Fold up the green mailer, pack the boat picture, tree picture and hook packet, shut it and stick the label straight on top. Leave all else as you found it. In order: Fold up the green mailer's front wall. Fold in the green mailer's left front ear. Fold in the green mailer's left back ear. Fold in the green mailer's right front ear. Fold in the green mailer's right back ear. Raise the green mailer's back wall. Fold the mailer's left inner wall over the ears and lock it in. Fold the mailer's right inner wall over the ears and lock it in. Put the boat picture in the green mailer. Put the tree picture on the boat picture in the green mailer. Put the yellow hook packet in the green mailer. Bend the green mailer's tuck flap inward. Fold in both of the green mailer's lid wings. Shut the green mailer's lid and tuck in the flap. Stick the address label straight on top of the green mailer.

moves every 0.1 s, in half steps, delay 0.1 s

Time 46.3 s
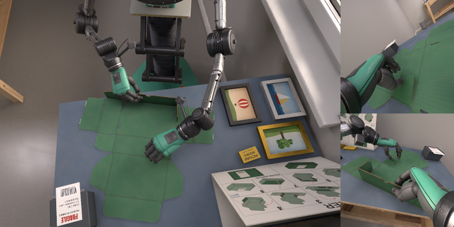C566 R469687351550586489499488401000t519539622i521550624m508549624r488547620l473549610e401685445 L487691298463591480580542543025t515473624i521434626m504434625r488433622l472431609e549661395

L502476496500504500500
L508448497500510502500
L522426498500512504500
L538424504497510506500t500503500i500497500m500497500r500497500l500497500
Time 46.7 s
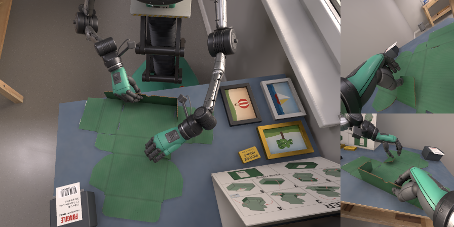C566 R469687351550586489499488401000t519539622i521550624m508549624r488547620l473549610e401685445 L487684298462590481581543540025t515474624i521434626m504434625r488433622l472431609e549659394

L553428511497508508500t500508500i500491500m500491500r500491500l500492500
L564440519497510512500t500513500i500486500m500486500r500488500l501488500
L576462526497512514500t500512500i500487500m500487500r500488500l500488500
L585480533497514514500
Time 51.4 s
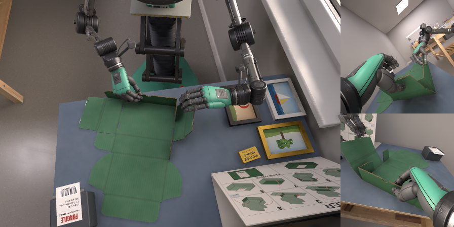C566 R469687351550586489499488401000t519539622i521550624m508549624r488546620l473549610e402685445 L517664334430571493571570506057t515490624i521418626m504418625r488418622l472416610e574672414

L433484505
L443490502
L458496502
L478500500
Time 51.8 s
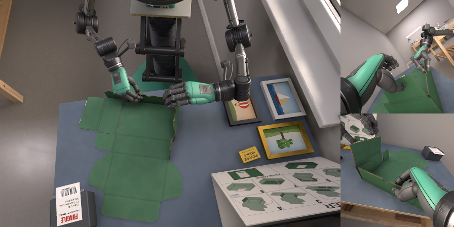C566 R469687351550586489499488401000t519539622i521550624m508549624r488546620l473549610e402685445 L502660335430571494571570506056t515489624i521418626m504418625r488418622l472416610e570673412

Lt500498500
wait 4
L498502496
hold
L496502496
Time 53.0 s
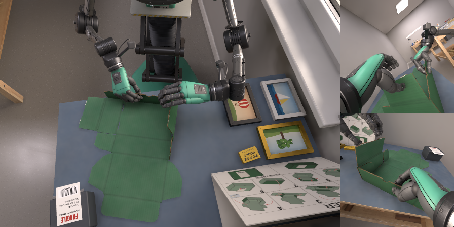C566 R469687351550586489499488401000t519539622i521550624m508549624r488546620l473549610e402685445 L499660335430571493571571506056t515488624i521418626m504418625r488418622l472416610e569673412

L497454510507474489500t500489500i500511500m500511500r500511500l500510500
L495460514513470489500t500488500i500512500m500512500r500512500l500511500
L493488511517470492500t500501500r500506500l500506500
L493512509523472494500t500493499i500504499m500502499r500505500l500506500
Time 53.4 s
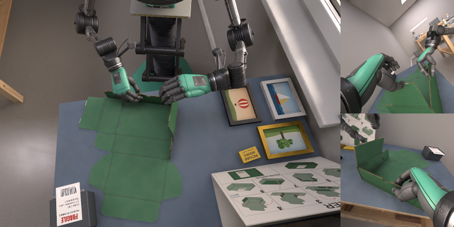C566 R469687351550586489499488401000t519539622i521550624m508549624r488546620l473549610e402685445 L499654337434574488573567516042t515482625i521425626m504425625r488426622l472423610e574672414

L493520509524472496500t501491498i500504499m500502499r500504500
L491526511524472498500t500496500i500503500m500503500
L489526511524472498500t500498501
L489526511524472498500t500490498i500505499m500503500
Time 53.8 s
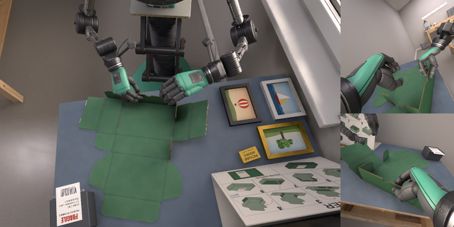C566 R469687351550586489499488401000t519539622i521550624m508549624r488546620l473549610e402685445 L497657340440579487568559543026t516473623i521433625m504432625r488433622l472430610e578674420

L489526513526472499500t503471490i500515495m500507497
L486526515526472497500t500501500i500499500m500501500
L487524513526472497500m500498501
L485524513526472497500
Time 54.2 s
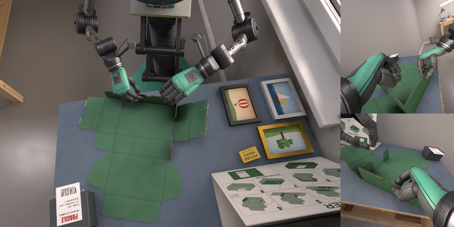C566 R469687351550586489499488401000t519539622i521550624m508549624r488546620l473549610e402685445 L496662342443581489560550563002t517457619i521443622m504437623r488433622l472431610e580675423

L485524513526472499500
L483522512526472499500
L483522512526472499500
L483522512526472497500
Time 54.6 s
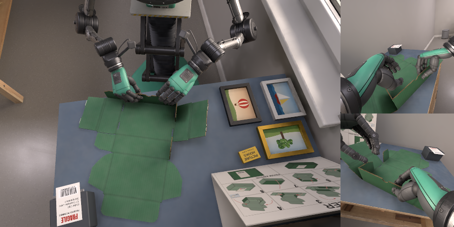C566 R469687351550586489499488401000t519539622i521550624m508549624r488546620l473549610e402685445 L493667346446584494544535583024t515472624i521434625m504434625r488433622l472431610e579677425

L483524512524472496500
L485526513522474496500
L485530511520476498500
L489538509516482498500
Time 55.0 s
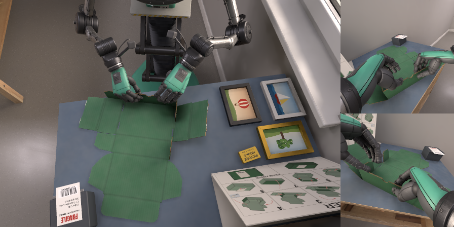C566 R469687351550586489499488401000t519539622i521550624m508549624r488546620l473549610e402685445 L490671348448586497529521593024t515472624i521434625m504434625r488433622l472431610e574679425

L491546505512488499500
L496556502
L498558498502498500500
L500540498
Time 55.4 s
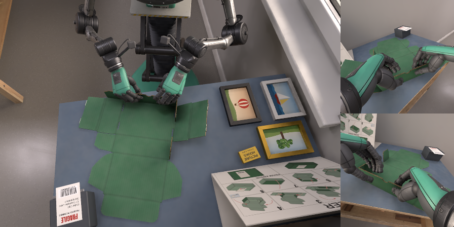C566 R469687351550586489499488401000t519539622i521550624m508549624r488546620l473549610e402685445 L488679350449586500518511598024t515473624i521434625m504434625r488433622l472431610e571682427

L500518498
hold
hold
hold
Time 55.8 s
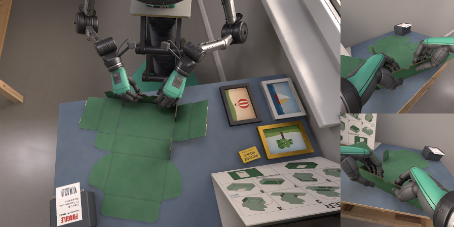C566 R469687351550586489499488401000t519539622i521550624m508549624r488546620l473549610e402685445 L488685350449586500518511598024t515473624i521434625m504434625r488433622l472431610e572683430

Lt500496500i500504500m500505500r500506500l501506500
hold
Lt500496500i500504500m500505500r500506500l500506500
Lt500497500i500504500m500505500r500506500l500506500
Lt500497500i500504500m500505500r500506500l500506500
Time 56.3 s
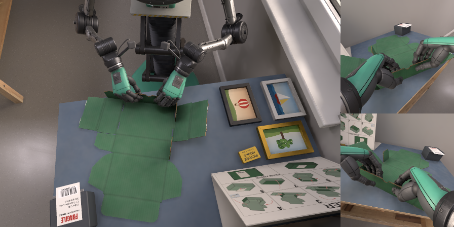C566 R469687351550586489499488401000t519539622i521550624m508549624r488546620l473549610e402685445 L488685350449586500518511598015t515469624i521438625m504439625r488440622l472437610e572683430

Lt500497500i500504500m500505500r500506500l500506499
Lt500496500i500504500m500505500r500506500l500506499
Li500504500m500503500r500501499l500505500
Lt499496500i500501500m500500499
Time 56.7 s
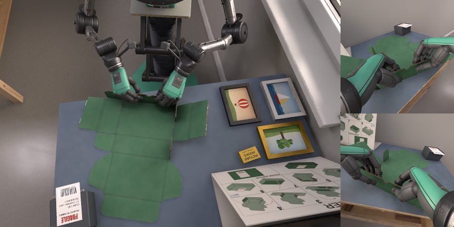C566 R469687351550586489499488401000t519539622i521550624m508549624r488546620l473549610e402685445 L488685350449586500518511598007t516465624i521442625m504444626r487446623l472445609e572683430

Lt499496500i500499500m500499499r500500499
Lt500496501
Lt500496500
Lt500499500i500502500l500499500
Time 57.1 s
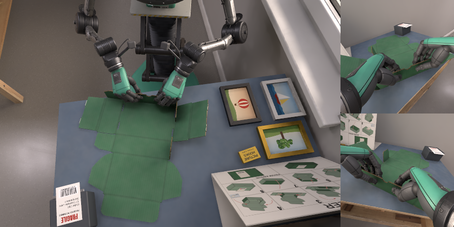C566 R469687351550586489499488401000t519539622i521550624m508549624r488546620l473549610e402685445 L488685350449586500518511598003t515460625i521441626m504443625r487445622l472447610e572683430

Lt501489496i500507498m500503499r500502499
Lt503474487i499516494m500508497r501504498
L498504496t506461475i499523488m501512494r501506497l501501499
Rt501520492i499489495m498494497r500498499 Lt506462474i498524488
Rt500499500i500499500m500499500r500499500 Lt506462475i499525488m501513494l501503499
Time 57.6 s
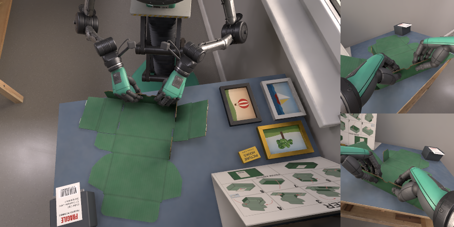C566 R469687351550586489499488401000t519539622i521550625m508549624r488546620l473549610e402685445 L488686350449586500518511598000t515456623i520444625m504445625r487446621l472446609e572683430

Ri500501500m500501500r500501500l500501500 Ll500502500
Rt499498500m501501500r500502500l500502500 Lm500512494
Rt499498500i499501499m501502499r500502500l500503500 Li498524488
Rt499498500i500503500m501503500r500504500l500504500
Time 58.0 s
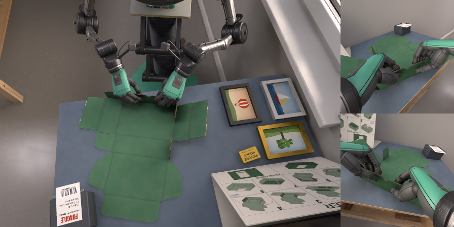C566 R469689351550586490499489401000t520536622i522553625m508551625r488547620l473549610e402685445 L488686350449586500518511598000t516456623i521444625m504446625r487447621l472447609e572683430

Rt497493501i500510500m500512500r500512500l499511500
Rt497494502i500511500m498511501r500510500l500513500
Rt497497502i500507501m497508501r500510501
Ri499502500r500506501l500506500
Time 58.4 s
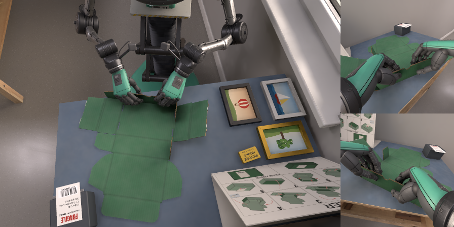C566 R469689351550586490499489401015t517531623i522561625m508560625r488557620l472560610e402685445 L488686350449586500518511598000t516456623i521444625m503446625r487447621l472447609e572683430

Ri499500500m498501500
Rt499500500 L500504498
Rr500501500
Rm499500500 L500504498
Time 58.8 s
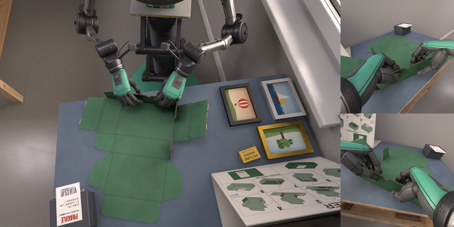C566 R469689351550586490499489401018t515531624i521563625m505563625r488563621l472566610e402685445 L488686350449586500518511598000t516456623i521444625m503446625r487447621l472447609e572683430

R500488500
R500464500
R496442500498498500500t500494500i500506500m500506500r500506500l500506500e490486475 L500508498
R492436501492492499500t500488500i500511500m500512500r500512500l501511500 L500512498
R483450504486484501500t500485500i500515500m500515500r500512500l500514500 L500518498
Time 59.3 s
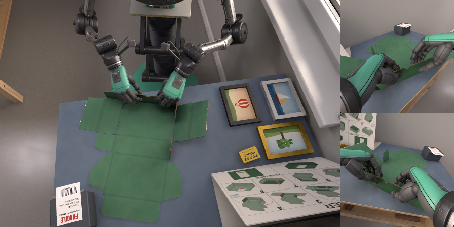C566 R469683351550586490499489401020t515529624i521565625m504564625r488565621l472567610e401684443 L488686350449586500518511598000t516456623i521444625m503446624r487447621l472448609e572683430

R477468508482478502500r500510500l500511499 L500524498502498498500t504462476r501504499
R471484507478474504500r500506500 L500528498
R469492507476472502500 Lt506461474
R469496505476472502500
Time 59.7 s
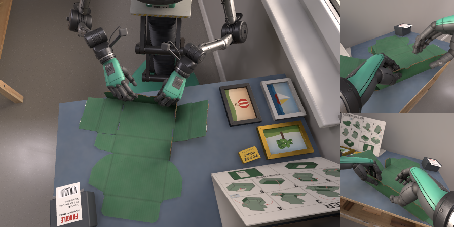C566 R466675353550586487510479403048t515516624i521579625m504579625r488578621l472581609e394681444 L488686350448586499518512598000t516456623i521444625m503446624r488447621l472448609e572683431

R469494505476472502500
R471494505474472503500
R471492505474472501500
R471492505476470502500
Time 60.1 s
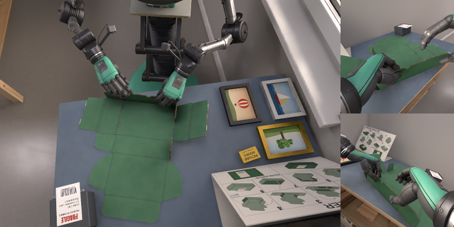C566 R459674355552583481532460414050t515514624i521580625m504579625r488580621l472582609e386676451 L488686350448586499518512598000t517456623i521444625m503446624r488447621l473448609e572683431

R471490505476470502500
R473490505474472503500
R475492508474472503500
R473492509476470504500
